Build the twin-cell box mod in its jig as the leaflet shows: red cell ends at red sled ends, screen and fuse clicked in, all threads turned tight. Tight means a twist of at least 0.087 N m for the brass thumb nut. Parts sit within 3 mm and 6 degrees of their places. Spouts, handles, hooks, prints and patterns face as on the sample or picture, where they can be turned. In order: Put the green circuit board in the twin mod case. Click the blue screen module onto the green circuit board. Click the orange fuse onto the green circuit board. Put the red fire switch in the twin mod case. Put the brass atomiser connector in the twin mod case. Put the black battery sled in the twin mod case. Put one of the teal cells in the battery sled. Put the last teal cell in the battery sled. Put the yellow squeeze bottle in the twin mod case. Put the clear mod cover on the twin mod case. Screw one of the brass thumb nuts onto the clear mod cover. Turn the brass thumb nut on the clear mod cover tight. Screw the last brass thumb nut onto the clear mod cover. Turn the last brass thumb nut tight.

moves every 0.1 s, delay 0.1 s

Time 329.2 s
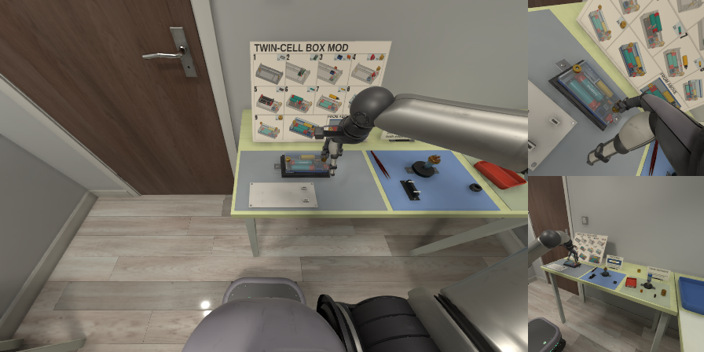C555 R544597330494594468516533593080t513493604i520586605m506586605r492534555e589532265

R483505514499574501500e451476527
R486505516499574501500e451483528
R490505519499574501500e454491529
R494505520499573501500e459498529
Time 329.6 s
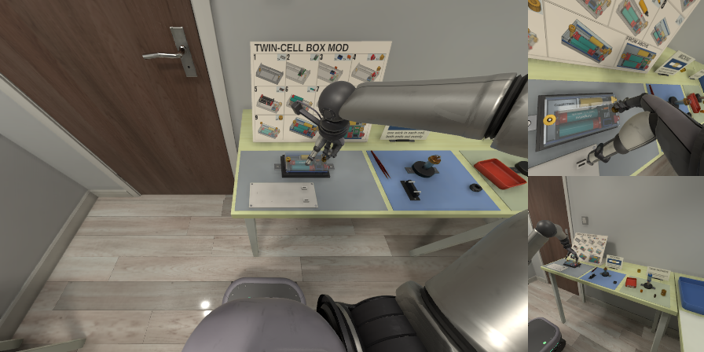C555 R537597335471594484581533549080t513493604i520586605m506586605r492534555e573523272

R499505521499573501500e465504528
R502504520499569502500m498502501e472508525
R502501514500550502500e482507516
R501498507
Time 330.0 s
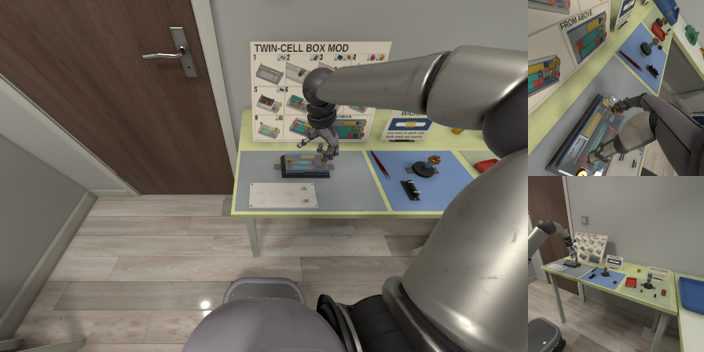C555 R537597343469594511590533472080t513493604i520586605m506585605r492534555e560523281

R499497502
R499498500m498500500
hold
Rm500499499
